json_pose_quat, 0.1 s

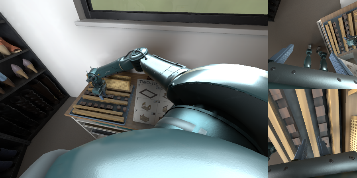R 563 -164 72, 0 0 -100, 60 -80 0, 30. L 526 169 436, 0 0 -100, 0 -100 0, 110. Base. Head -42 47. Camera 89 -53 612, 51 -46 -73, -67 -74 0
{"right": {"position": [0.563, -0.164, 0.072], "rotation": [0.000, 0.948, 0.319, 0.001], "gripper": 0.030}, "left": {"position": [0.526, 0.169, 0.436], "rotation": [0.000, 1.000, 0.000, 0.000], "gripper": 0.110}, "base": [0.000, 0.000, 0.000], "head": [-0.733, 0.820]}

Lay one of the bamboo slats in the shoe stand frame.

{"right": {"rotation": [0.001, 0.948, 0.319, 0.002]}}
